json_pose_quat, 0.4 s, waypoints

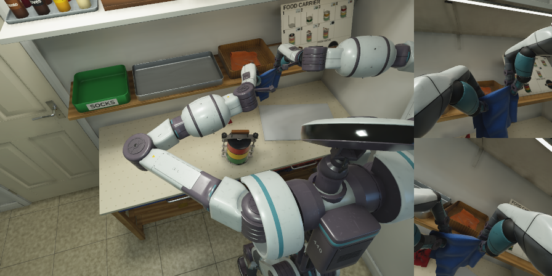R 665 -135 1315, 34 4 -94, 94 -7 34, 0, tips 17 41 154, 30 57 153, 6 63 155. L 649 -36 1285, 42 -58 -70, -88 -7 -47, 0, tips 20 -45 154, 25 -65 155, 6 -64 155. Base. Camera -142 396 2036, 57 -13 -81, -25 -97 -2
{"right": {"position": [0.665, -0.135, 1.315], "rotation": [0.102, 0.717, 0.675, 0.140], "gripper": 0.000, "thumb": [0.017, 0.041, 0.154], "index": [0.030, 0.057, 0.153], "middle": [0.006, 0.063, 0.155]}, "left": {"position": [0.649, -0.036, 1.285], "rotation": [0.043, 0.620, -0.682, 0.385], "gripper": 0.000, "thumb": [0.020, -0.045, 0.154], "index": [0.025, -0.065, 0.155], "middle": [0.006, -0.064, 0.155]}, "base": [0.000, 0.000, 0.000]}

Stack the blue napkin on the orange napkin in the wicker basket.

{"right": {"thumb": [0.024, 0.074, 0.142], "index": [0.028, 0.043, 0.146], "middle": [0.006, 0.054, 0.150]}, "left": {"position": [0.662, -0.031, 1.317], "rotation": [0.075, 0.571, -0.777, 0.256], "thumb": [0.025, -0.077, 0.142], "index": [0.029, -0.043, 0.147], "middle": [0.007, -0.054, 0.150]}}
